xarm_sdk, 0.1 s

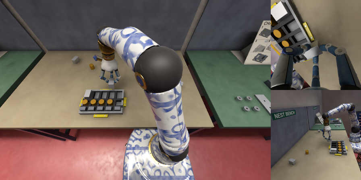R 413 297 956, -9 9 -99, 57 -81 -13, 31, tips 0 -25 146, 18 10 145, -22 12 146. Base. Head 0 55. Camera 12 151 1416, 57 0 -82, 0 -100 0
arm.set_servo_cartesian([412.8, 296.7, 955.6, -172.6, 1.5, 35.0])
arm.set_gripper_position(185)
arm.move_thumb(0.0, -24.9, 145.7)
arm.move_index(17.8, 10.4, 144.8)
arm.move_middle(-21.9, 12.0, 145.8)
base.move(0.0, 0.0, 0.0)
head.move(0.0, 55.1)

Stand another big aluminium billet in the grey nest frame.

arm.set_servo_cartesian([382.7, 348.3, 949.4, -170.8, 1.5, 32.5])
arm.set_gripper_position(98)
arm.move_thumb(0.0, -15.8, 142.0)
arm.move_index(11.7, 6.8, 141.9)
arm.move_middle(-10.7, 3.0, 140.1)
base.move(0.0, -0.2, 0.0)
head.move(-0.1, 55.0)
